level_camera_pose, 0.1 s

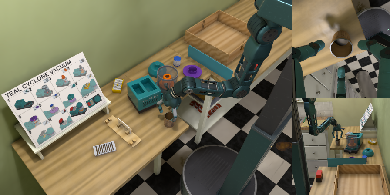R 126 1145 894, 0 100 0, 97 0 -25, 77, tips 0 -47 152, 41 23 152, -41 23 152. Base. Camera 2096, 0 75 66, 100 0 0
R532786474500600500597500475077t500500500i500500500m500500500 B500500500

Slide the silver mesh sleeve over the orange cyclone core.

R532788474500600500597500475070t500504500i495497500m505497500
